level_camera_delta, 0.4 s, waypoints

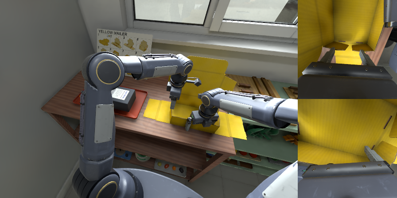R 257 582 329, 2 100 0, 99 -2 12, 110. L 133 506 446, 1 100 2, -28 2 -96, 80. Base. Head 18 48. Camera 595, 0 74 67, 100 0 0

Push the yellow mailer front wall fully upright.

R499508502500501502501 L495514484498500501499 B500500500 E499500
